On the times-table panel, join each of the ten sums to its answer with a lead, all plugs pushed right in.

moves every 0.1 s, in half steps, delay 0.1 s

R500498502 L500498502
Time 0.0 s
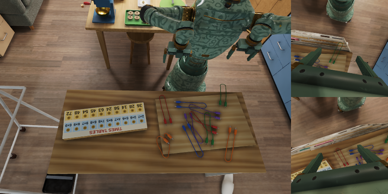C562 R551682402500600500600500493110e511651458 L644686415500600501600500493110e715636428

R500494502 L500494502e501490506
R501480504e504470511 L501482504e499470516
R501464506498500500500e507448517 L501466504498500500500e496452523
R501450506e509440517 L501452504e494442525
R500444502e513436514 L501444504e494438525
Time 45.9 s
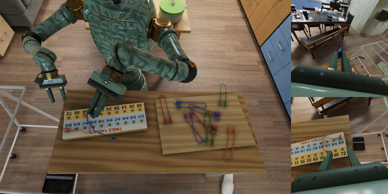C562 R402695343509578438401500485045e354678429 L457629303452550428417500556013e543639354

R538526473469500495500 L405504523500522500500
R538526473468500494500 L415502526500522500500
R540526472468500494500 L425502526500524500500
R536522475469500495500 L435502524500524502500
R529518481475500496500 L445500520500520502500
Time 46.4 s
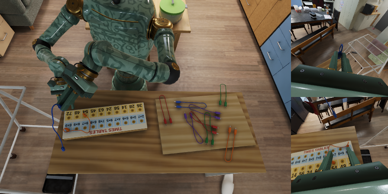C562 R413702335512557419401501486045e360693431 L433630310438550440431501573013e528640352

R522514486481500497500 L453498519500518500500
R511506494 L462498517500516500500
R504502499 L472500513500512500500
L481500509500508500500
L491498506500504502500
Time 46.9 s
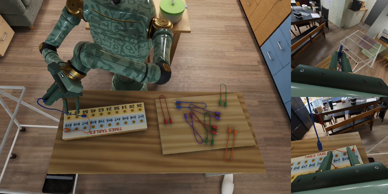C562 R416705332513548413401500486045e363697432 L422630314430551450443500582013e521640353

L496498503
hold
L500500502
hold
hold
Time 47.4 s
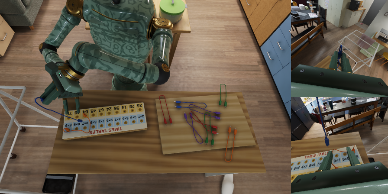C562 R416705332513548413401500486045e363697432 L421630314429550451443500583013e521640353

hold
R500498502
hold
R500498502
hold
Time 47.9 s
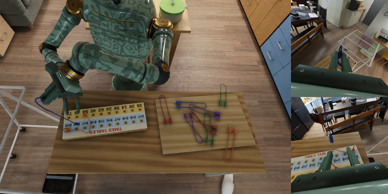C562 R416705332513548413401500486045e363697432 L421630314429550451443500582013e521640353

hold
hold
hold
hold
hold
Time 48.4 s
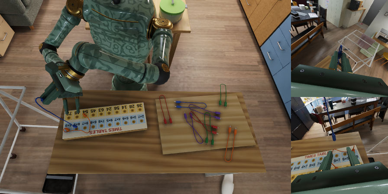C562 R416704333513548413401500486045e363697432 L421630314429550451443500582013e521640353

hold
hold
hold
hold
hold
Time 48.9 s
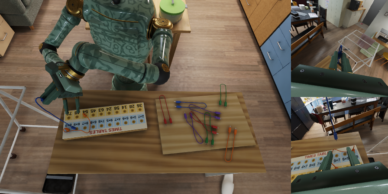C562 R416704333513548413401500486045e363697432 L421630314429550451443500582013e521640353

hold
hold
hold
hold
hold
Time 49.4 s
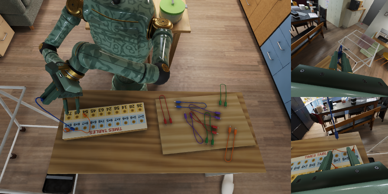C562 R416704333513548413401500486045e363697432 L421630314429550451443500582013e521640353

hold
hold
hold
hold
hold
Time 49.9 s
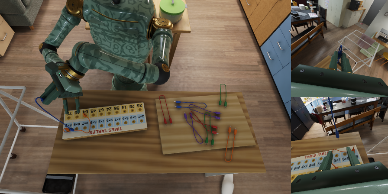C562 R416704333513548413401500486045e363697432 L421630314429550451443500582013e521640353

hold
hold
hold
hold
hold
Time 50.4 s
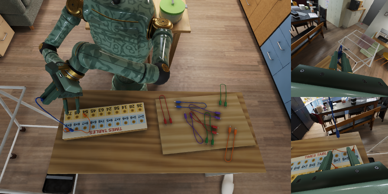C562 R416704333513548413401500486045e363697432 L421630314429550451443500582013e521640353

hold
hold
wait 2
R501494486
R504490467
R506484446502500502500
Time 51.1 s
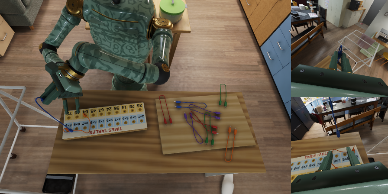C562 R416704330513547413401500486045e364696430 L421630314429550451443500582013e521640353

R506484430
R507492424502500502500
R508502430
R507510448
R506512466500500500460
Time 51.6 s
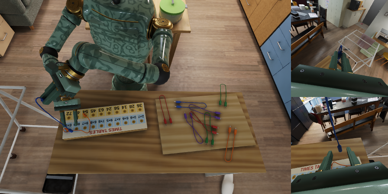C562 R418703311513550414401500485045e372691417 L421630314429550451443500582013e521640353

R503508483500500500460
R500502498500500500470
hold
hold
hold
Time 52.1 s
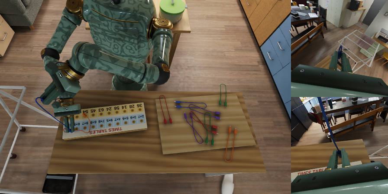C562 R419704308513550414401500485013e373691415 L421630314429550451443500582013e521640353

R498498502 L500502500
R492498514 L497514496
R481498530e480512524 L494532491
R468496546498500500500 L491552485
R456494563496500499500 L490572479
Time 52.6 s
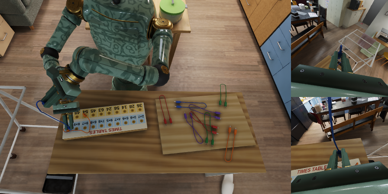C562 R415704314512549414401500486013e369693421 L420637312429550451443500582013e521645352

R447494577 L487592472e495564497
R442502586498500498500 L484608466e494576501
R454532571498500500500 L482614467498500498500
R468560548498500500500 L481618465
R484570523 L483616464
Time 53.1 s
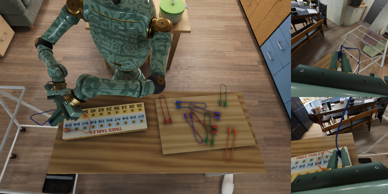C562 R402710333512547412401500486013e356695441 L415667303429551451444501583013e519664353

R495564507 L486610466
R500550502 L487594472
R500534502 L490578477
R500518502 L493556483
L496538489
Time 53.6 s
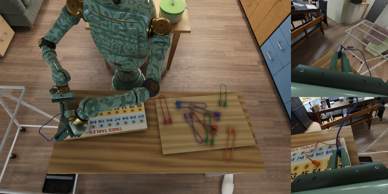C562 R401722334512547412401500486013e358700445 L412691295429550451444501583013e514676356

L497516496
L500504500
hold
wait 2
R500500502498500500500
R501502504496500499500
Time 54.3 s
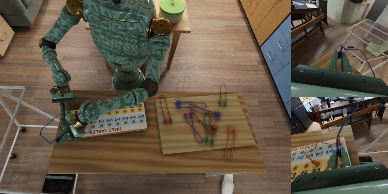C562 R401722334512546412401500486013e358700445 L411694295429550451444501583013e513677357

R501504504 L502498500500502500500
R500506502
R500508500
R500510502
R500512502
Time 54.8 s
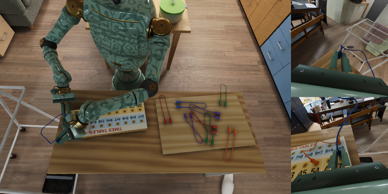C562 R401724334513545411401500486013e358701446 L411694295428550452444501583013e513677357

R500514502
R500518500
R500516500
R502514500
R502518498
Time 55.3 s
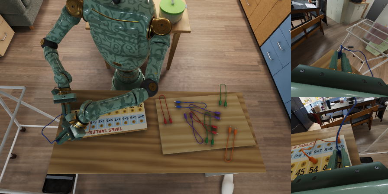C562 R401726335512544411401500486013e359702447 L412694295428550452444501583013e513677357

R502524498
R502526498
R502530498e509512503
R502528498e509512503
R502532500e508510501
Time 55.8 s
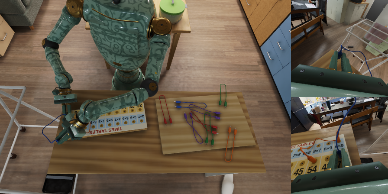C562 R401728335513543410401500486013e360704447 L412693295428550452444501583013e513677357

hold
L497502496
R500532500
hold
R502530500
R502518500
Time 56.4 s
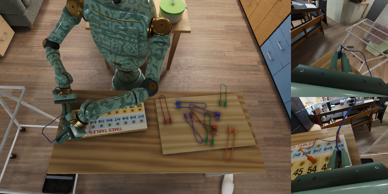C562 R401728335513542410401500486013e360704448 L412693295428550452444501583013e513677357

R502504500508500501512
R502502500
R502500500
hold
R499496504 L502502502
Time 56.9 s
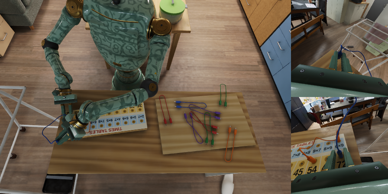C562 R401728334513545412401500486025e359703446 L411694295428550452444501583013e513677356

R497488515 L499516496
R495476531 L495532493
R494454546506500501500 L492554489
R494434554514500501500 L492572491498502502500
R493416560523500504500 L499584514498516502500
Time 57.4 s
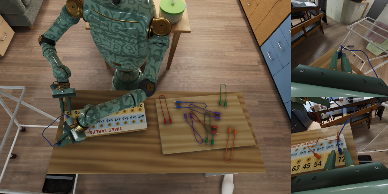C562 R400720342512548413401500486025e355700450 L410703293428550452445500583013e511679358

R493406562527500505500 L507582548500532502500
R496408558529498505500 L517562580500546500500
R497420549527498503500 L522536600500554500500
R497440537519500503500 L519522594500550500500
R496460525513500502500 L512516575500542500500
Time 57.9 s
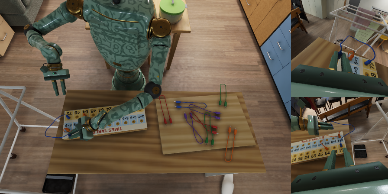C562 R398696358510568427401500486025e344678448 L414720312415549484481501598013e521690361

R498480513508500501500 L501514553502532500500
L498512533502522500500
L499506516502512500500
hold
L500498502
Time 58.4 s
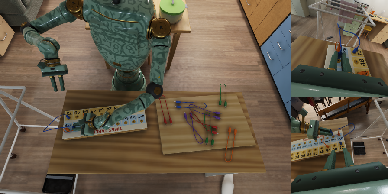C562 R398694360510571430401500486025e344676447 L414723320413549500499499600013e521691362

hold
L500500502
L501506506
L502510510498500500500
L502508500
L501506486
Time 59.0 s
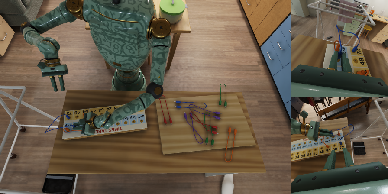C562 R398694360510571430401500486025e344676447 L414725321413549499499500600013e522692362

L502502479
L502500479
L501496494
L500494510
L500496520
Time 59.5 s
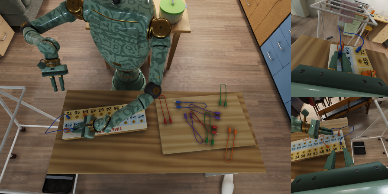C562 R398694360510571430401500486025e344676447 L414725318413549499499500600013e520692362

L500498522
L501500514
hold
hold
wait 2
L498498500
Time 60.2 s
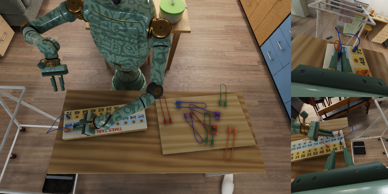C562 R398694360510571430401500486025e344676447 L414725321413549499499500600013e522692362

L498500500
L500506500
L502510500
L500510500
L500512500
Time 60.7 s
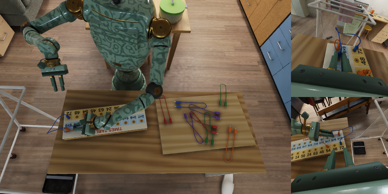C562 R398694360510571430401500486025e344676447 L414726321413549499499500600013e521693363

L500512500
L500514500
L500514500
L500518500
L500520500
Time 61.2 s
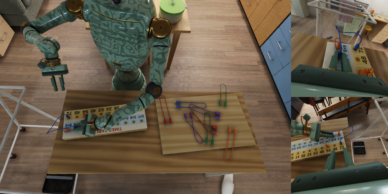C562 R398694360510571430401500486025e344676447 L414729321412548499499500600013e521694364

L500518500
L500522500
L500526500
L500532500501500496500
hold
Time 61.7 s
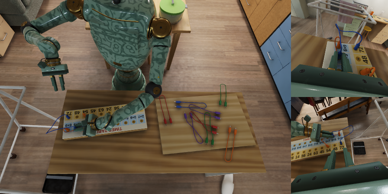C562 R398694360510571430401500486025e344676447 L414729321411546499499500600013e520695364

hold
hold
L500516500
L500504500501500492512
L500502500
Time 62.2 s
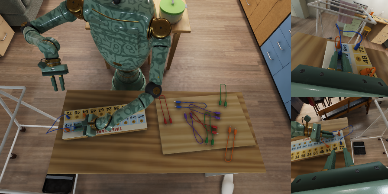C562 R398694360510571430401500486025e344676447 L414730321412548500499500600025e520695364

hold
hold
L502496502500500500500
L510490500500500502500
L518482501
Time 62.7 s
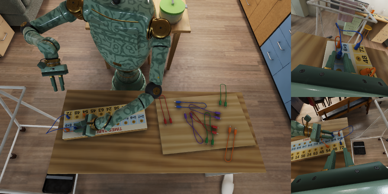C562 R398694360510571430401500486025e344676447 L415729321412548499499500600025e522694363

L525476502501500504500
L527470501
L529456501499500504500
L533438502498502502500
L543418502500504498500
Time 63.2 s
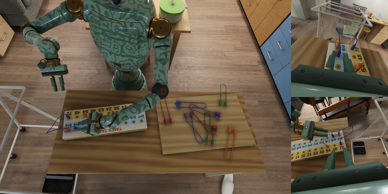C562 R398694360510571430401500486025e344676447 L422718321411546499499500600025e532691361

L556408504501508492500
L581420508499522474500
L606442511496538458500
L616466514491546451500
R504498499 L616484514486546448500
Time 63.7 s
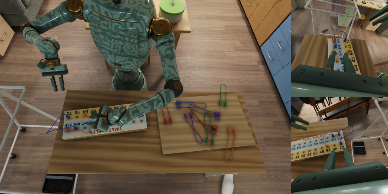C562 R398694360510571430401500486025e344676447 L446700323429569517524501597025e545670355

R518498497502500502500 L616492514482546446500
R536498496504500501500 L616498514479548449500
R552498493506500501500 L618502513475550452500
R563498491506500501500e535506433 L621504515471550454500
R569498490508500501500e540504428 L623508514466550457500
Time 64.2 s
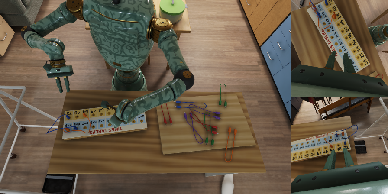C562 R409694358510574433401500485025e349677436 L478699326476595518564502577025e553651355

R572498491508500501500 L624510514462550460500
R572496491507500503500 L624510514461550466500
R569496490507500503500 L626514514460552471500
R569496490508500501500 L630518513457552475500
R569496490508500501500 L628522513456552480500
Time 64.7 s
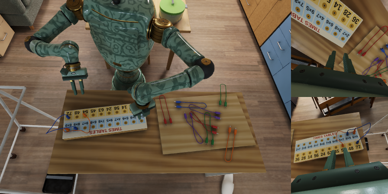C562 R429693354509579439401500486025e362674416 L513703330505598482593502537025e577645368

R570496491508500501500 L617526515461548485500
R566498492508500501500 L602532514464544490500
R553498492506500501500 L581542510471534495500
R540498495e538496475 L558550508479524498500
R520498496502500500500 L529552505489512498500
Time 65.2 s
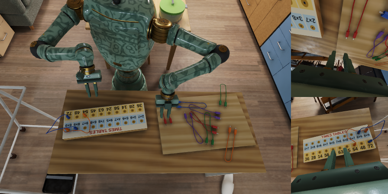C562 R445693352508583444401500486025e375669405 L539714332499587451600501500025e600654397

R504500499 L509554503
L500546500
L498532502500500500500
L500516502
hold
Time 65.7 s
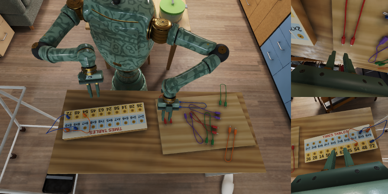C562 R445693352508583445401500486025e376669404 L540724333499587450600500498025e600656396

L500500500
hold
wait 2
L501514508
L502532512500498500500
L503548516
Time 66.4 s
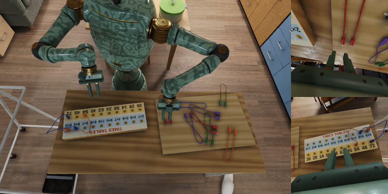C562 R445693352508583445401500486025e376669404 L540727334499587450600500499025e600656396

L502552514
L497538509e493498481
L498520502e493492481
L504508499e496486487
L504508499502500500500e496486487
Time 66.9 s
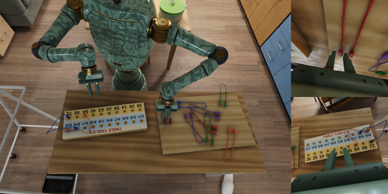C562 R445693352508583445401500486025e376669405 L540737336499587450600500499025e598655392

L502508500
hold
L501500504500500500475
hold
hold
